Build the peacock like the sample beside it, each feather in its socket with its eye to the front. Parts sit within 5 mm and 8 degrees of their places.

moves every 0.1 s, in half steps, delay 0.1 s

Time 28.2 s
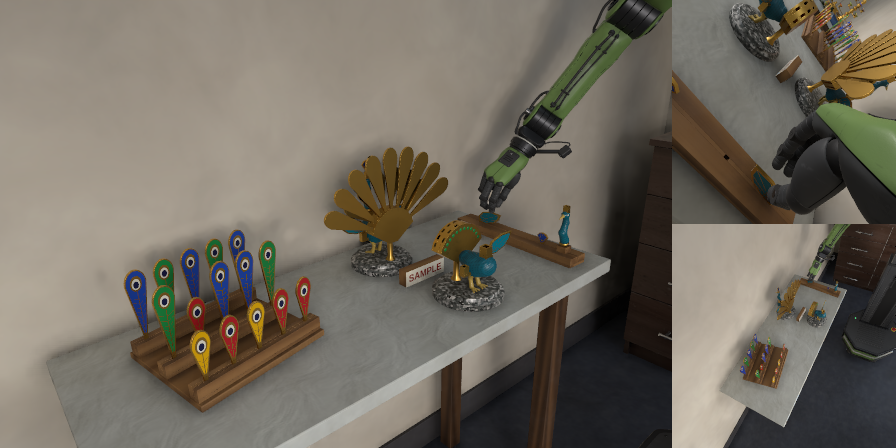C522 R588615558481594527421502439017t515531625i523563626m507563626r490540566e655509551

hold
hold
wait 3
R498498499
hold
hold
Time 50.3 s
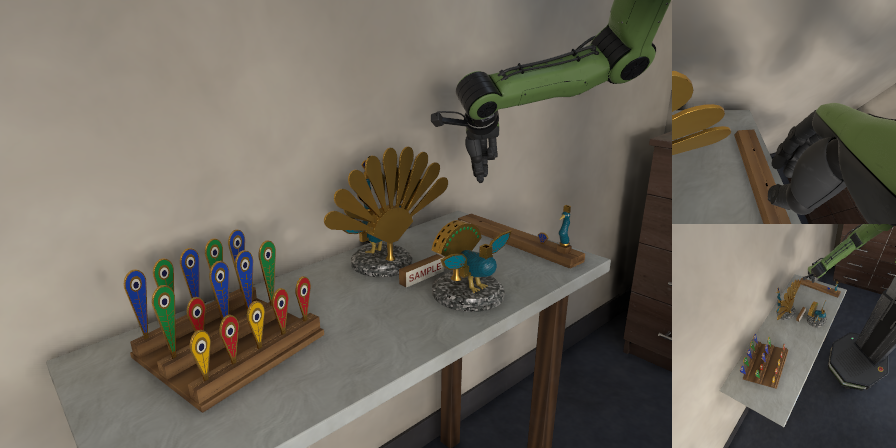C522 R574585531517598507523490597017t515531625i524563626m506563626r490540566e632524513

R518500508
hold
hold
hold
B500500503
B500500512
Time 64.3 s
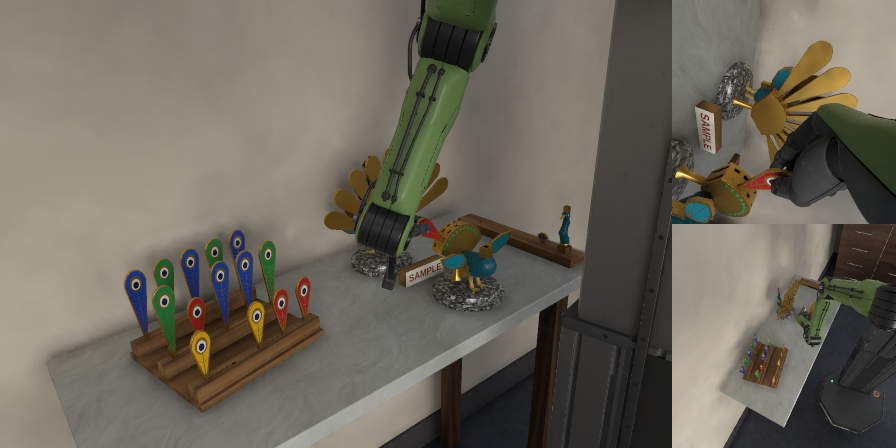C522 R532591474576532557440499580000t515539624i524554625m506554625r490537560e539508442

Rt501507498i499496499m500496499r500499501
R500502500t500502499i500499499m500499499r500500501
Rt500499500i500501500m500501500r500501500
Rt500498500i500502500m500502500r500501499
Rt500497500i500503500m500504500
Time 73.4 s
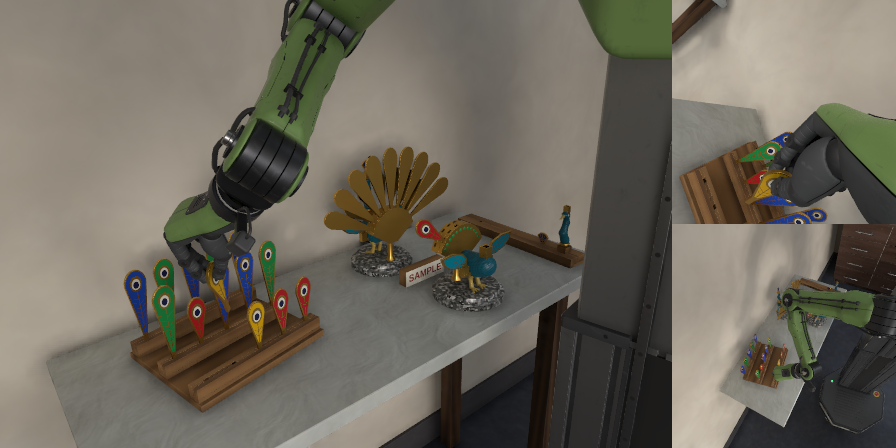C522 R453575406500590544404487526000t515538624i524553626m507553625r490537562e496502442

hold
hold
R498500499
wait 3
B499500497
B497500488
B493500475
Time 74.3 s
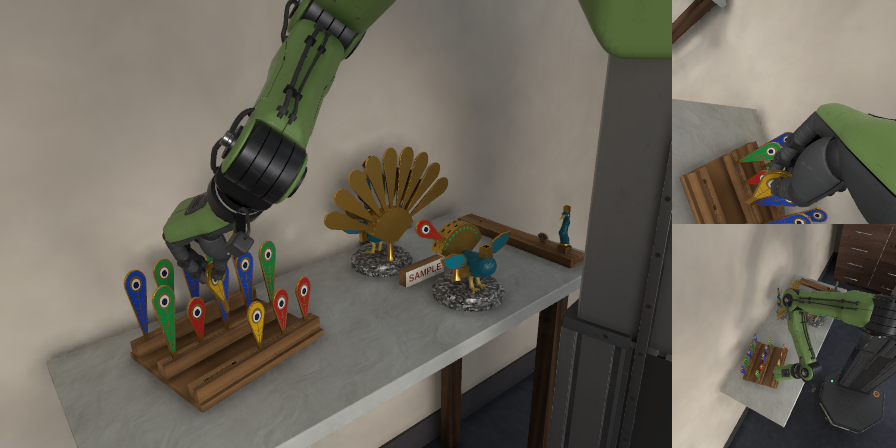C522 R453575406500590544404487527000t515538624i524553626m507553625r490537562e497502443

R504500502 B489500460
R505500504 B486501448
R505500504500500500500 B484501437
B481501430
R502498501 B480501425
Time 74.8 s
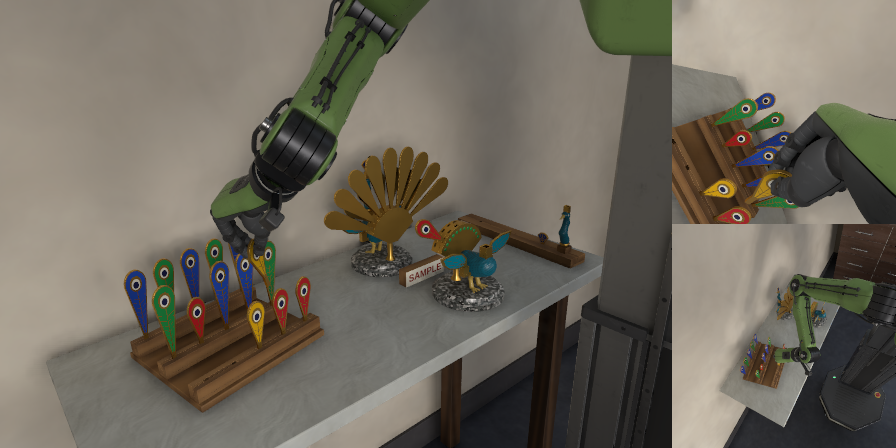C522 R469575431508590544410487543000t515538624i524553626m507553625r490537562e521502461

B479502422
B479502420
B479502422
B480501427
B482501435
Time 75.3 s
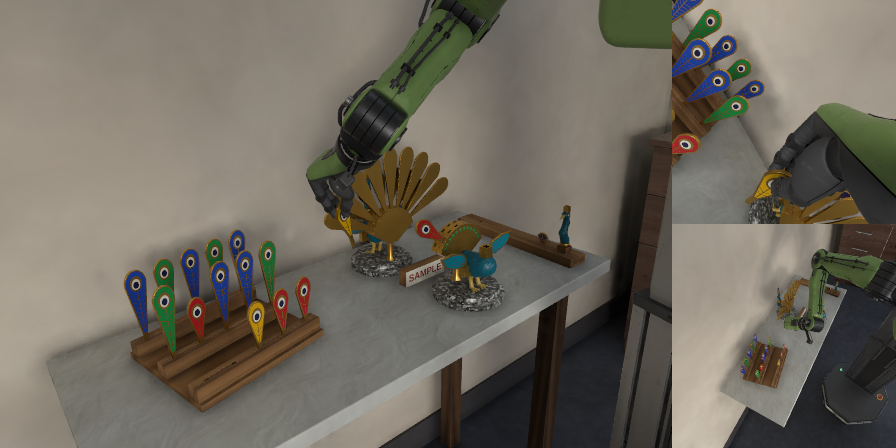C522 R503575464520590540426487566000t515538624i524553626m507553625r490537562e561502479

B484501443
R497500497 B487501453
B491501466
R496500498 B495500480
hold
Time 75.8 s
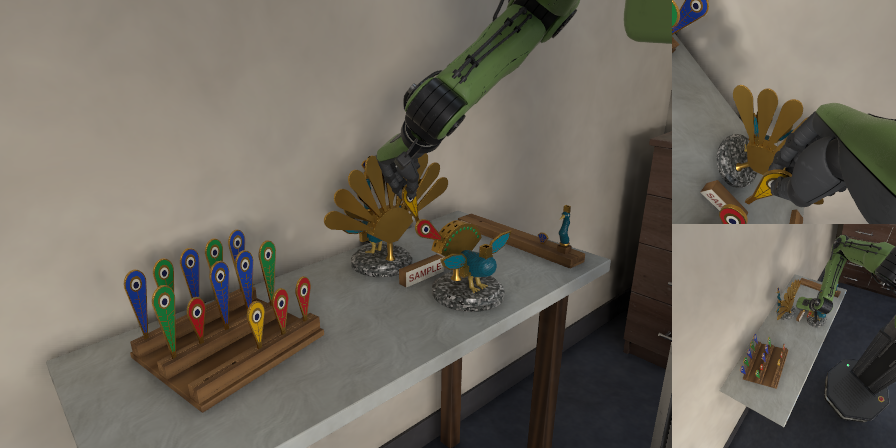C522 R529575479527590535439487578000t515538624i524553626m507553625r490537562e585502483

R494498498
hold
hold
hold
R512500497501502494500
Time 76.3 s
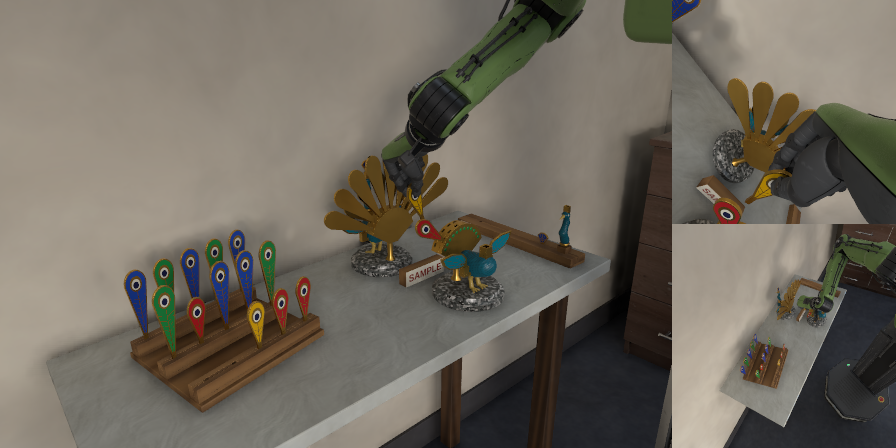C522 R528575479527589536439487578000t515538624i524553626m507553625r490537562e585502483

R523502493502506490500
R532506488502508486500
R533510488501508483500
R525514493498504488500
R514516502
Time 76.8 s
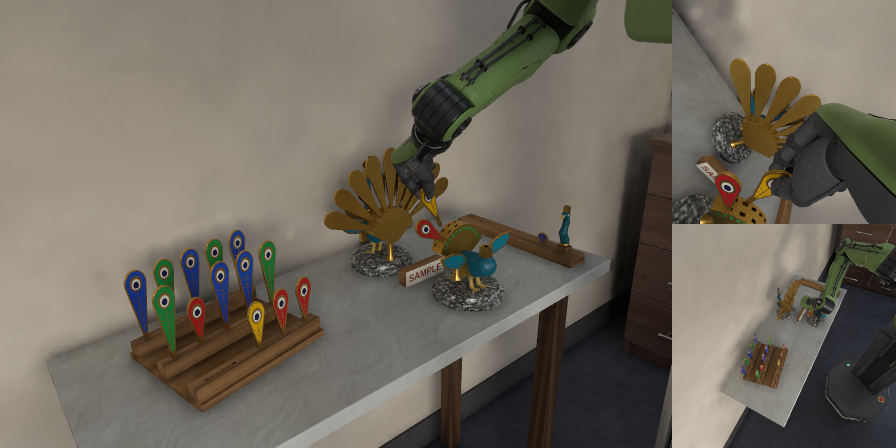C522 R535576477538586535442493581000t515538624i524553626m507553625r490537562e589508479

R507510505
hold
hold
hold
R500506500499500497500
R502510501
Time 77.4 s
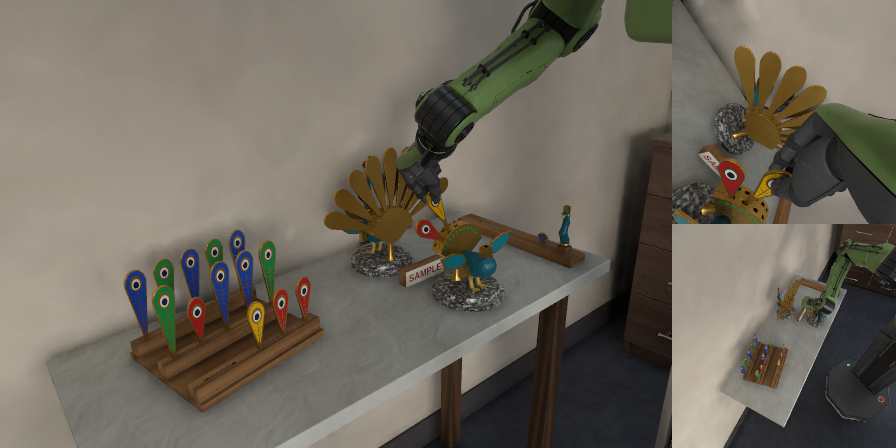C522 R537578478539586534442494581000t515538624i524553626m507553625r490537562e590508479

R503512503
R505510504498500499500
hold
hold
R500500500
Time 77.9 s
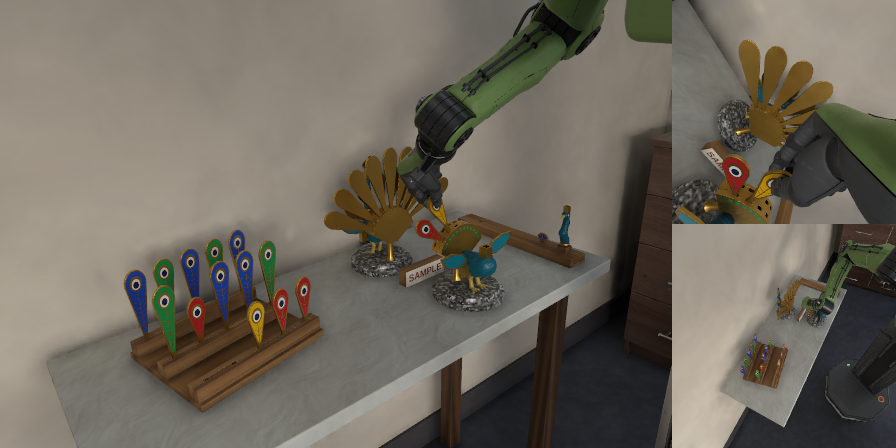C522 R537581478540586533442496581000t515538624i524553626m507553625r490537562e590509478

hold
hold
R504506502
R505512504
R507514505498502499500
R507512505
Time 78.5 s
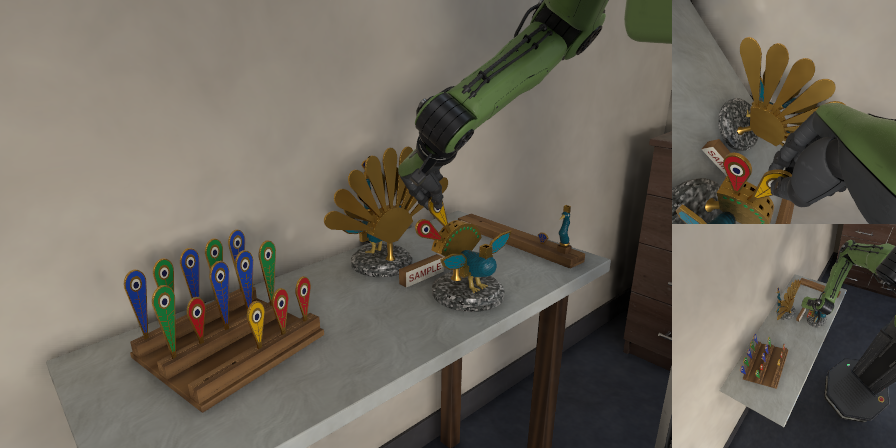C522 R538583479540586532442497582000t515538624i524553626m507553625r490537562e591509478

R504508502
R502504501
hold
hold
Rt501505499i499497499m500497499
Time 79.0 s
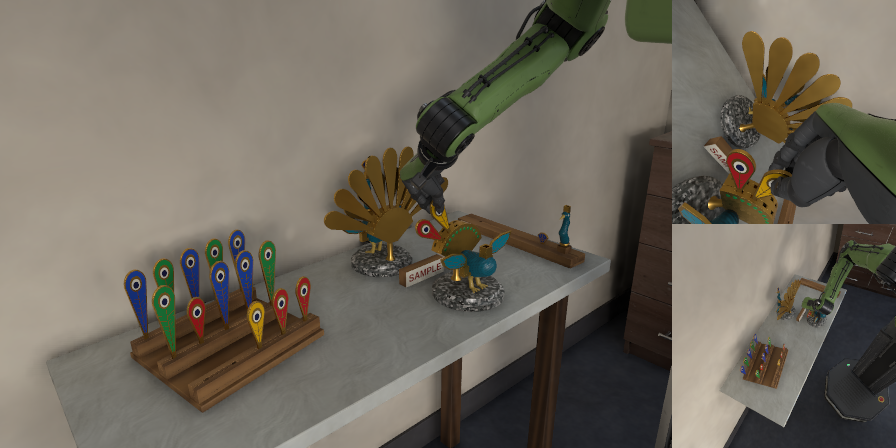C522 R539584480541586532443497582000t515538624i524553626m507553625r490537562e591509478

R501500498t501500500i500499500m500499500
R501500498500500500500t500499500i500502500m500502500
Rt500498500i500503500m500503500
Rt500497500i500505500m500504500
R498498499t500493500i500509500m500508500r500501501
R493488495502500501500t500495500i500507500r500502503
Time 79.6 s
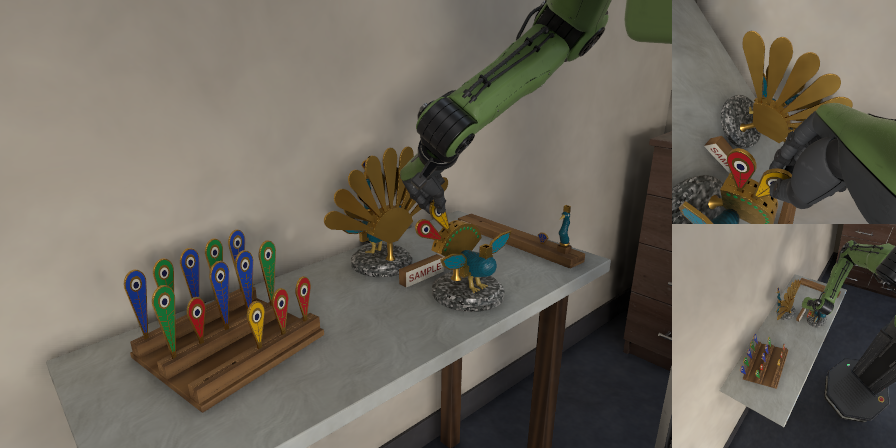C522 R539584479541586531443497582007t515535625i524557626m507557626r490537562e591509478

R485474489504500502500r500503503
R474464484503500503500
R461464479501498507500r500502501
R438482473491494520500r500501501
R418508469482490531500
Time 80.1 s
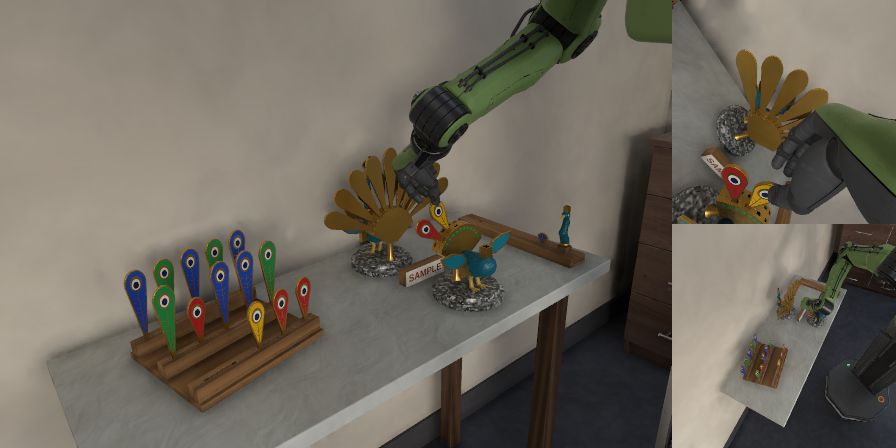C522 R532577476537587533442494581017t515531625i524563626m507563626r490540565e587511478

R403528467472488538500
R400536465468488543500
R399536462466488544500
R401534461463486545500
R406528461461486544500
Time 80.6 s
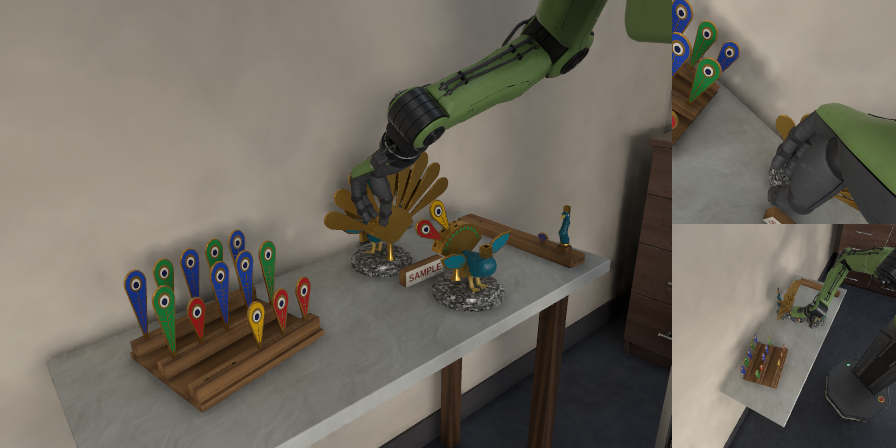C522 R506585465501600509436494577017t515531625i524563626m507563626r490540566e585517474

R412522462462488542500
R420518463463488540500
R428518464464488539500
R442524473471488531500
R456532481479492524500
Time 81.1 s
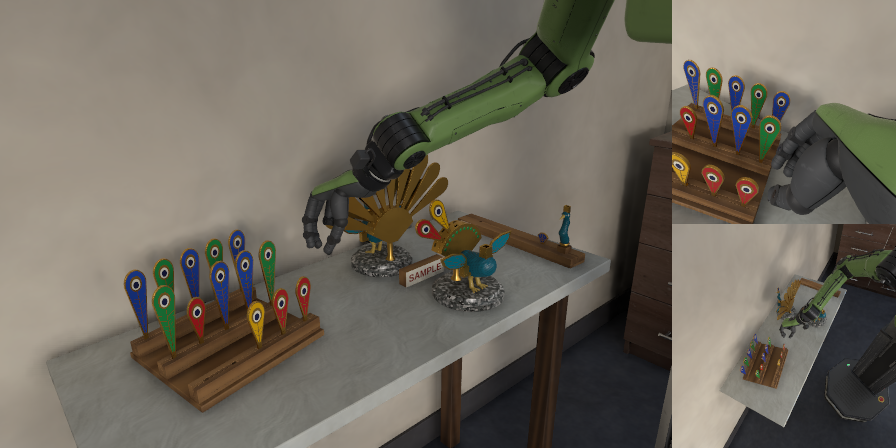C522 R484590454468592476430495571017t515531625i524563626m507563626r490540566e584525468

R474536491487496514500
R488534497493498506500
R496522500
hold
R500500500500500500500
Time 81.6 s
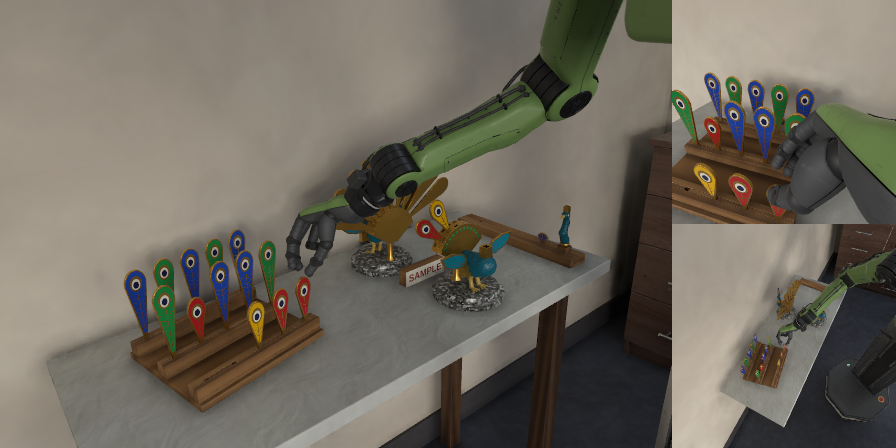C522 R479597452462586467428494569017t515531625i524563626m507563626r490540566e583531462

hold
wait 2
R500510500
R499520502500498500500
R499528502
R499530502
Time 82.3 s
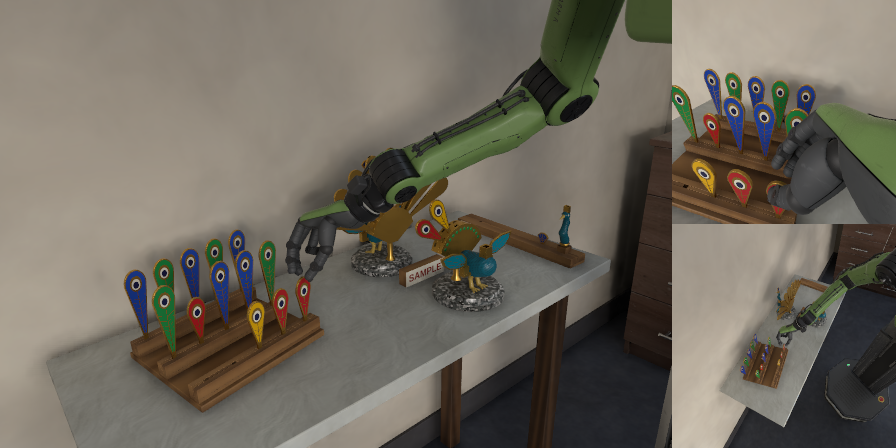C522 R479601452462586467428494569017t515531625i524563626m507563626r490540566e583533460

R498530499
R498524499
R500514500
hold
hold
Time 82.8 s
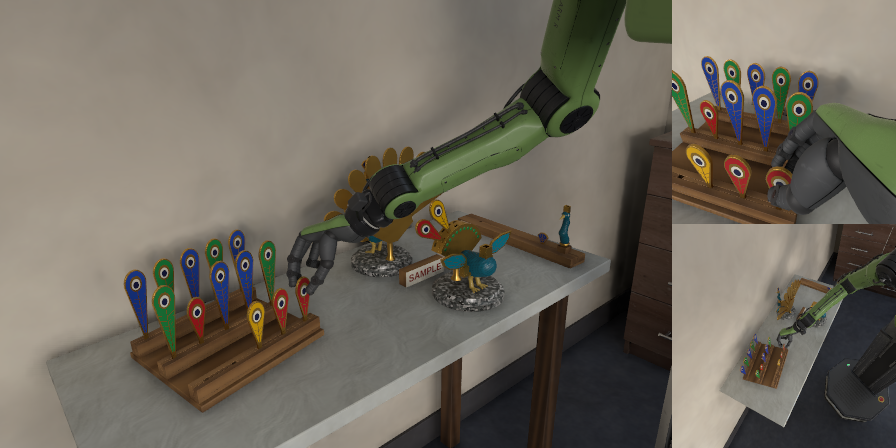C522 R479606452462586467428494569017t515531625i524563626m507563626r490540566e582535457

hold
hold
hold
R499498502
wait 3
Rt500506500i500494500m500494500
hold
Rt500506500i499493500m500494500
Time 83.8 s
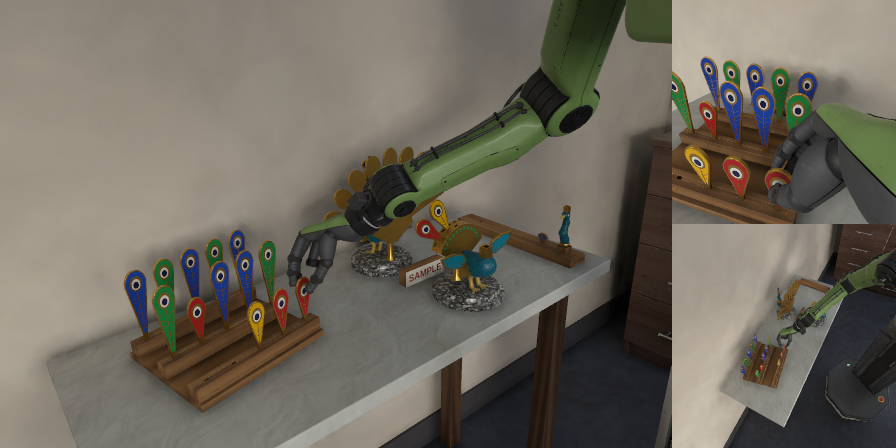C522 R479606453462586467428494569009t515535625i524559626m507559626r490540566e582535457

Rt500506500i499493500m500494500
Rt500505500i500493500m500494500
Rt500506499m500495499
Rt500505498i499497498m499498498
Rt501510496i498496497m499497497r500500498
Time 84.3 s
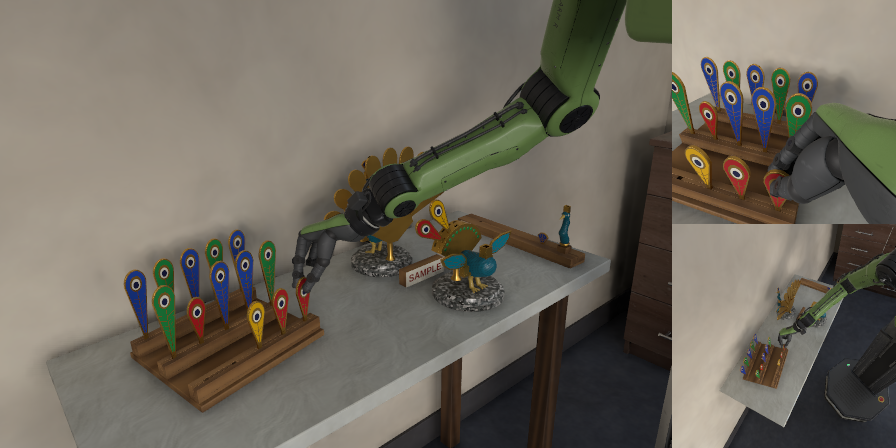C522 R479606453462586467428494569001t515538625i524553626m507554626r490540566e582535457

Rt501512495i498495497m499496497r500500497
hold
Ri499494498m500495498r500500497
Rr500500497
hold
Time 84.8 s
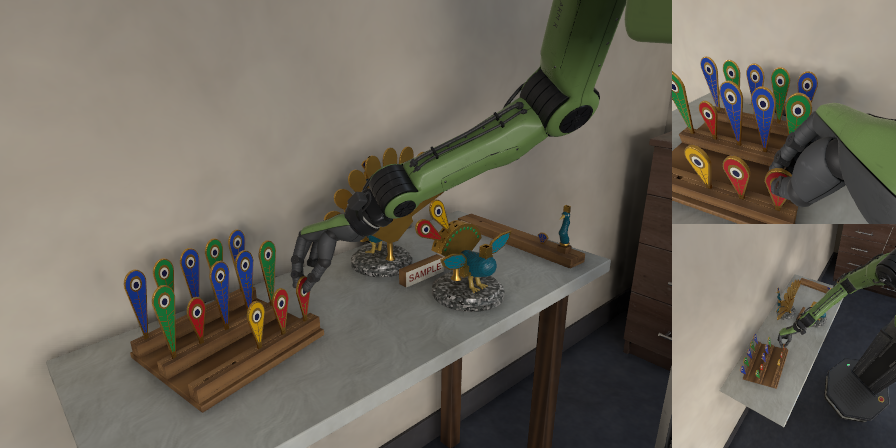C522 R479606453462586467428494569000t515539624i524553625m507554625r490540561e582535457

Rm499494498r500500497
hold
Rt502511497r500498499
hold
hold
Rr500499500
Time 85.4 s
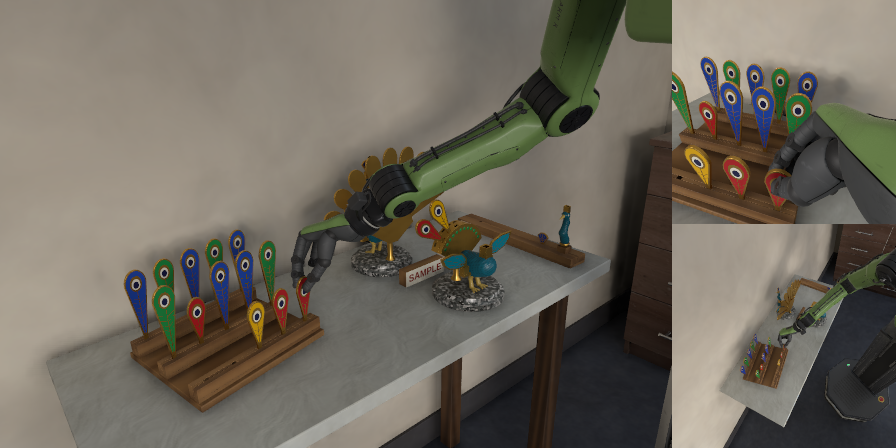C522 R479606453462586467428494569000t515539625i524553625m506554626r490538559e582535457

hold
Rr500499501
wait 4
R500488500
R500476500
R500468500
R502466501
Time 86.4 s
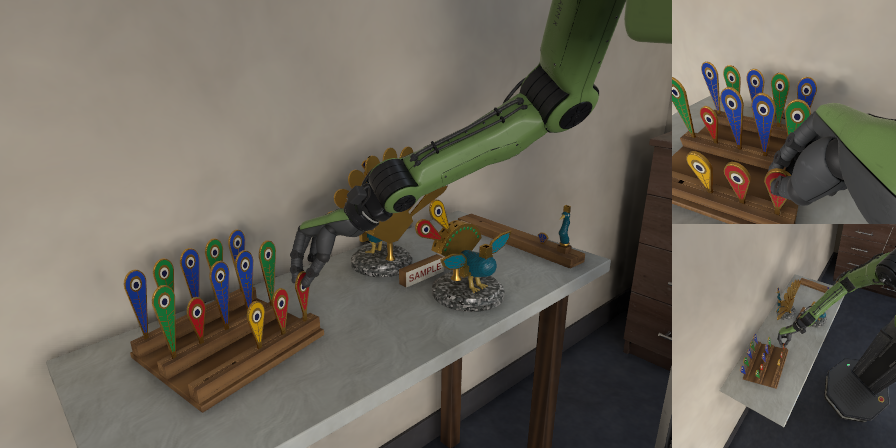C522 R478602453462586467428494569000t515539625i524553626m506554626r490537560e582533460

R506460507503500499500
R509452515504502495500
R518440528508504492500
R523430536511504490500
R525428533514504489500
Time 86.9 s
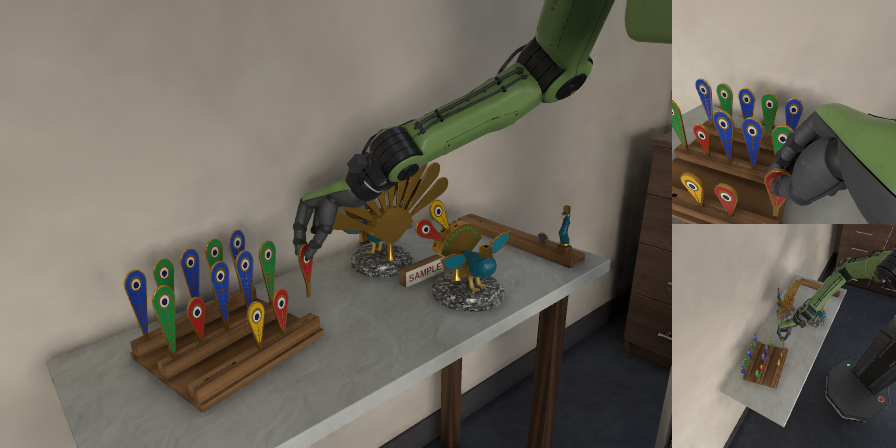C522 R482588459465590473429493570000t515539625i524553626m506554626r490537560e583519473

R523436523513504490500
R518452510510502491500
R511468500507500494500
R506484496
hold
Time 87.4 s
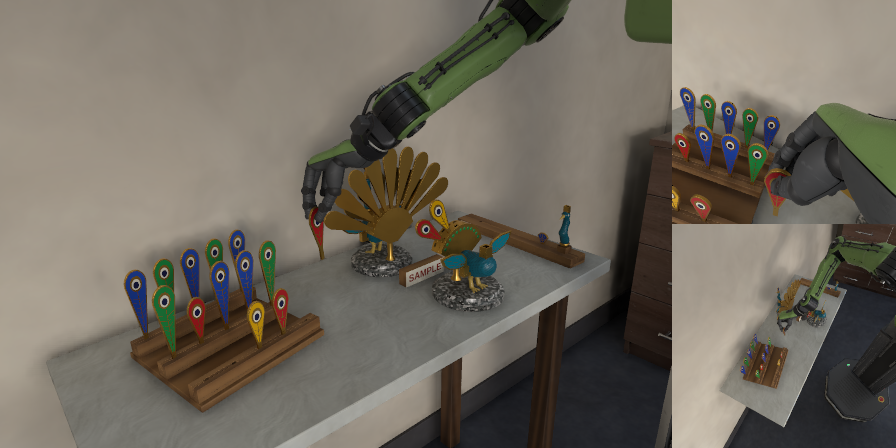C522 R486577462470593481430492571000t515539625i524553626m506554626r490537560e577502484

hold
hold
R500500500
R500498500
R500488500e500490500
R501474498e501478498
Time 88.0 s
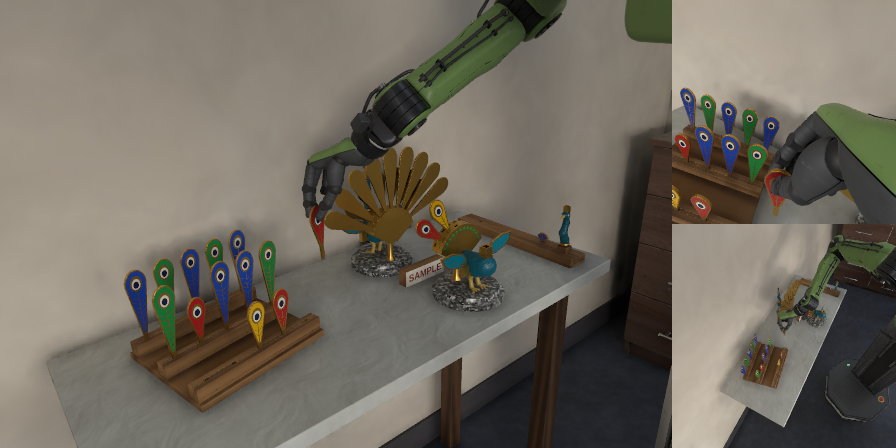C522 R486576462470593481430492571000t515539625i524553626m506554626r490537560e577500484

R501466498e501468498
R501468498e501472498
R500482500
hold
hold
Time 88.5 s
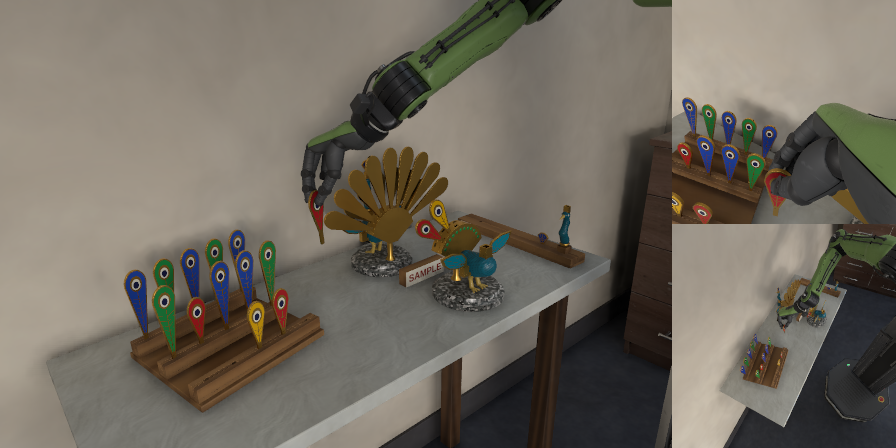C522 R486570461470593481430492571000t515539625i524553626m506554626r490537560e577495484

hold
hold
hold
B496500492
B487500477
R504498502 B475501458
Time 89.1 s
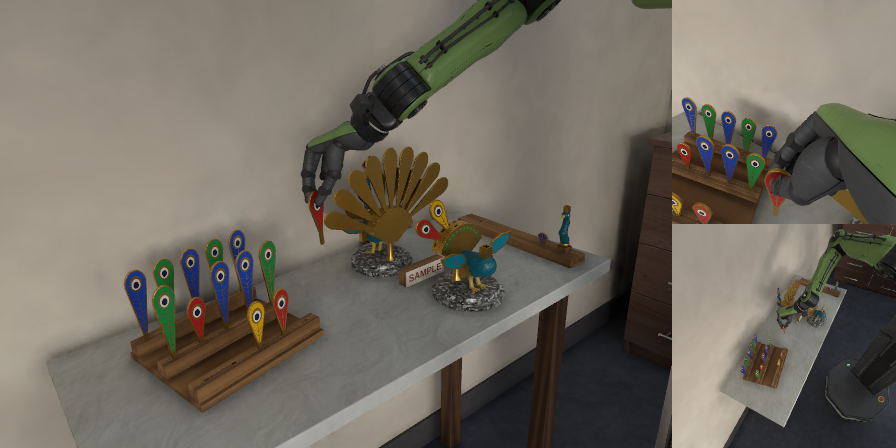C522 R487570463470593481430492571000t515539625i524553626m506554626r490537560e582495485

B467502443
B462502434
R506496501 B462502435
B465502441
B473501453
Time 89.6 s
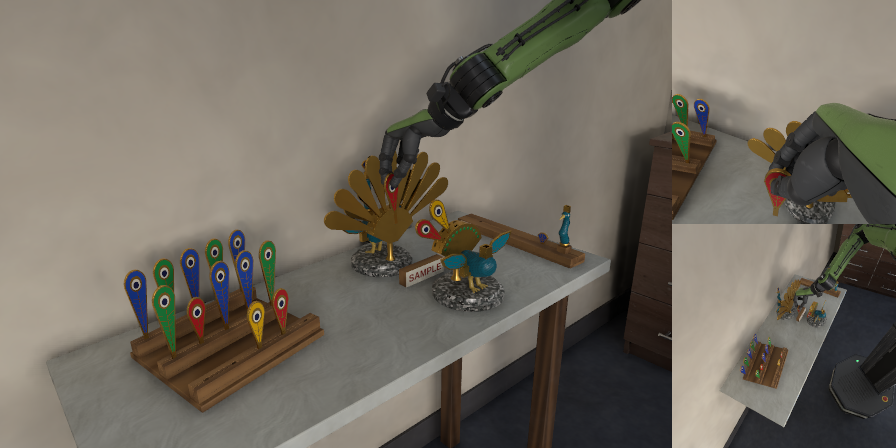C522 R529570485466593487446492584000t515539625i524553626m506554626r490537560e625494487

B484501471
R494502499
R492502499
hold
hold
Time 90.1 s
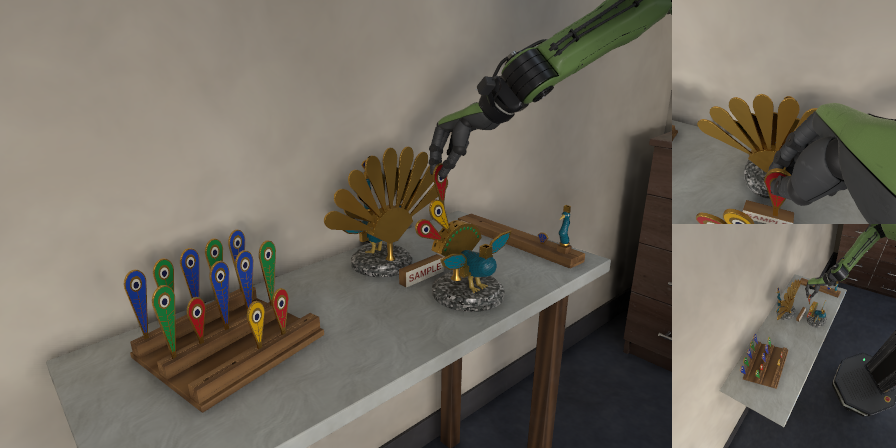C522 R542570490466593490453492588000t515539625i524553626m506554626r490537560e636494485

hold
hold
hold
hold
R505502493499496497500
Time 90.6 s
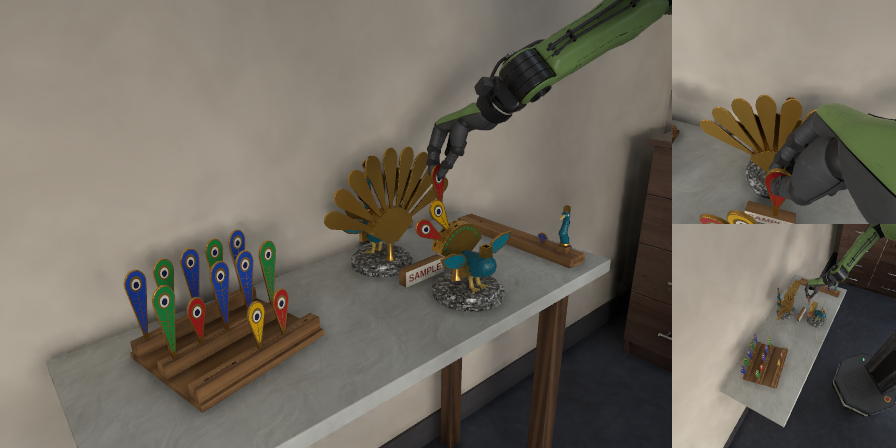C522 R542570489466593490453492588000t515539625i524553626m506554626r490537560e635494485

R516502487498492495500
R523506482499490493500
R526510481497490492500
R517514486498492495500
R509514495
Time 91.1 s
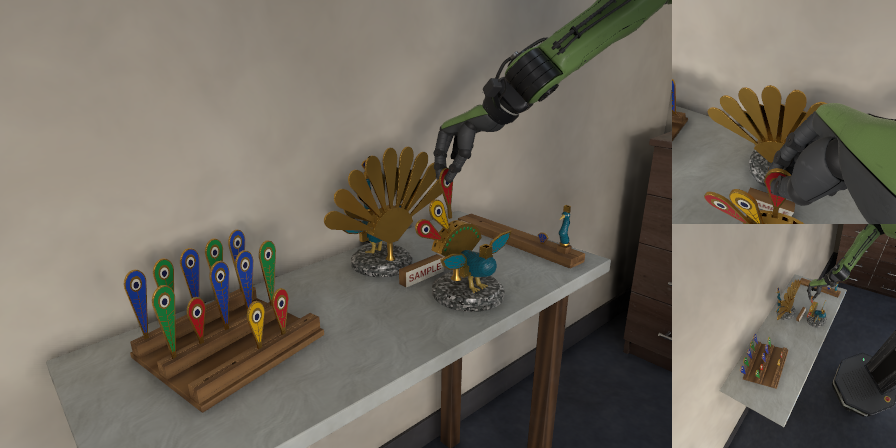C522 R547572486471595486446496584000t515539625i524553626m506554626r490537560e636489487

R503510499
hold
hold
hold
hold
R502504501
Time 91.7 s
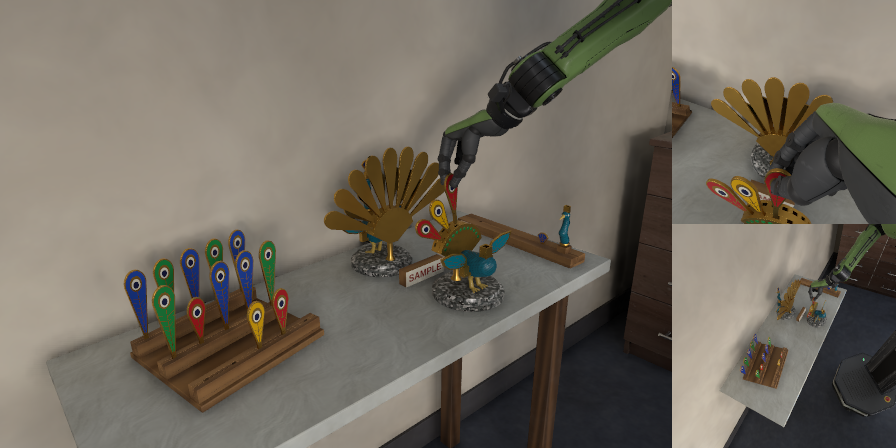C522 R547573485472595486445496584000t515539625i524553626m506554626r490537560e637491486

R504508502
R504512500500502500500
R502512501
hold
R500502500
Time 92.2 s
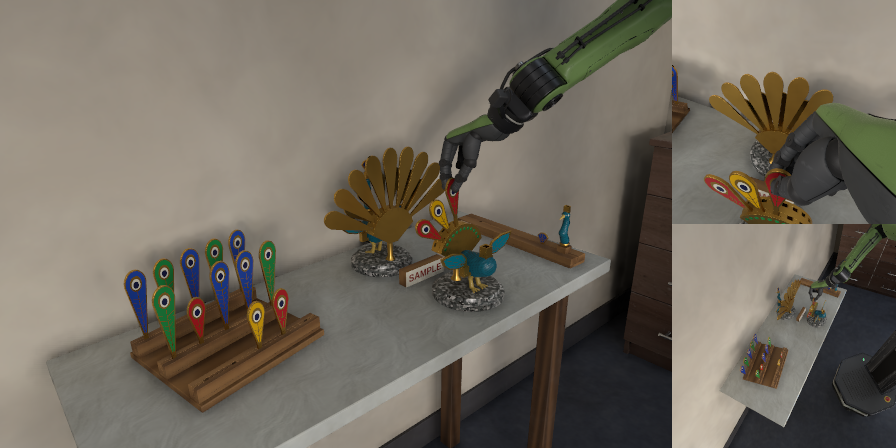C522 R548576486472595486446496584000t515539625i524553626m506554626r490537560e638495484

hold
hold
R503506499
R502514501
R502516501
R502514501
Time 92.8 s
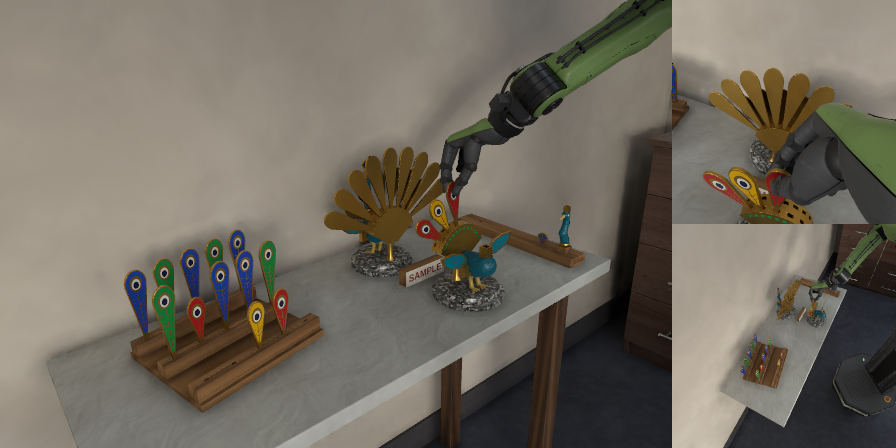C522 R548578486472595486446496584000t515539625i524553626m506554626r490537560e640498482

R502510501
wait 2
R500500500t501508497i499496498m500496498r500499500
R498500499t500503499i500499499m500499499r500499500
Rt500499500i500501500m500501500r500501500
Rt500498500i500502500m500502500r500501500
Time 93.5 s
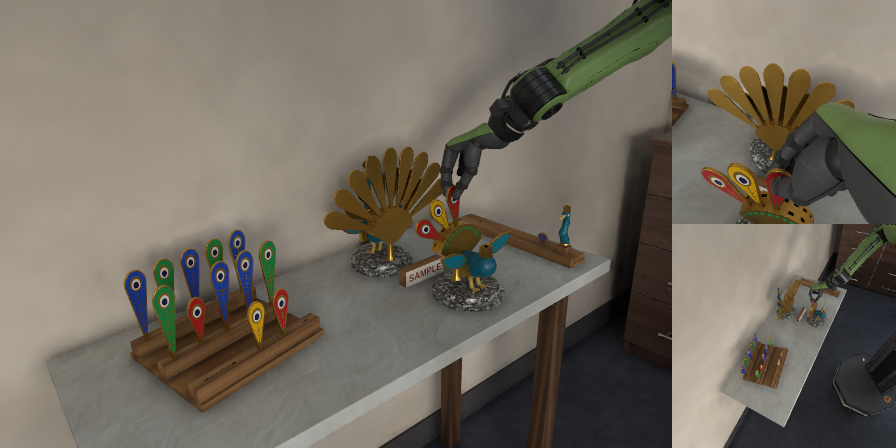C522 R548579486472595486446496584001t515538625i524554625m507554626r490537560e640500480

Rt500497500i500503500m500503500
R500496500t500496500i500504500m500504500
R499486497t500494500i500508500m500507500r500501503
R495472496r500502504
R490452489r500502504
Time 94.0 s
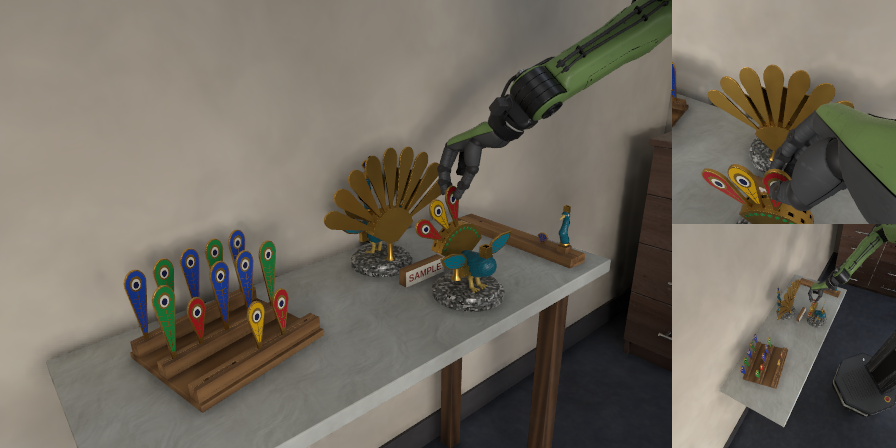C522 R548578486472595486446496584013t515532625i524560625m506561626r490538561e639496483

R482444486502502501500r500501503
R467468495506506507500r500501502
R448502510509510510500i499500500
R432534512507510509500
R416550503503506508500
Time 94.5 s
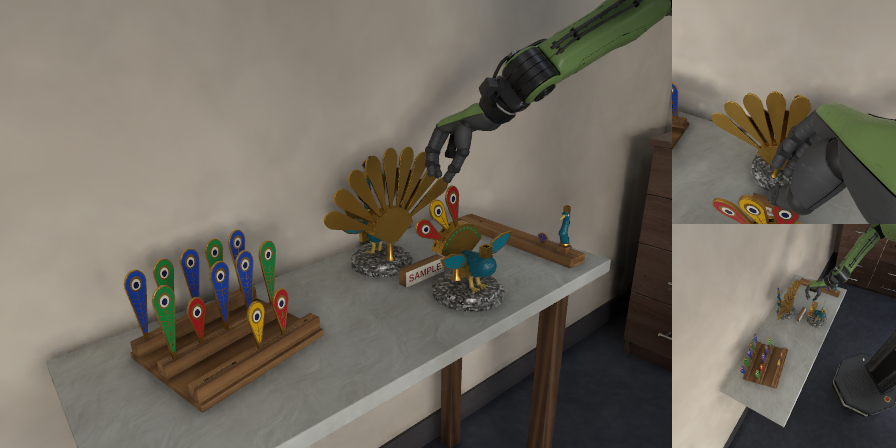C522 R540571486466594492451490586018t515531625i524563625m507563626r490540566e637507477

R400558485500500504500
R387556468497496503500
R386550452494492504500
R391542444494490504500
R396532437495488502500
